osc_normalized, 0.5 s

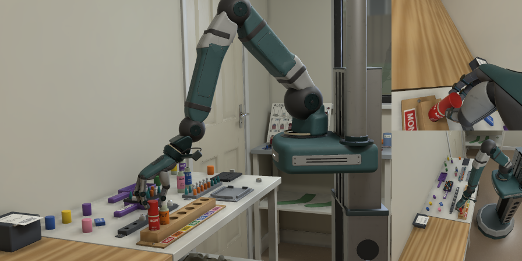R 499 187 108, 6 3 -100, 93 36 6, 20, tips 13 29 124, 24 64 126, 4 62 124. Base. Camera 245 1611 487, 9 -99 -12, -100 -8 -4

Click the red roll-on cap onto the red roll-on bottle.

[0.001, -0.005, -0.080, -0.003, 0.004, 0.001, 0.89, 0.000, 0.037, -0.026, 0.000, -0.020, -0.015, 0.000, -0.020, -0.012, 0.000, 0.000, 0.000]
